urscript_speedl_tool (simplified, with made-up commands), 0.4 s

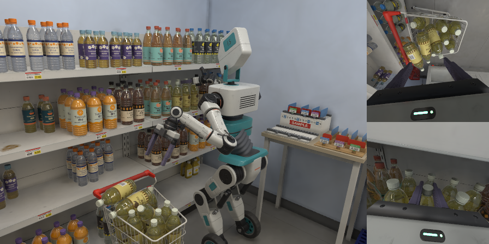R 11 284 2130, -78 20 59, 61 0 80, 30. L -128 557 1237, -40 90 -20, 75 19 -64, 106. Base. Camera 1423, 1 28 96, 100 -3 0

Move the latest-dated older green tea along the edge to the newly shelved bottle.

right: speedl(in_tool([0.027, -0.001, -0.005, 0.00, 0.00, 0.00]), a=5)
right: rq_move(254)
left: speedl(in_tool([0.000, 0.000, 0.000, 0.00, 0.00, 0.00]), a=5)
left: rq_move(45)
set_base([0.000, 0.000, 0.000])
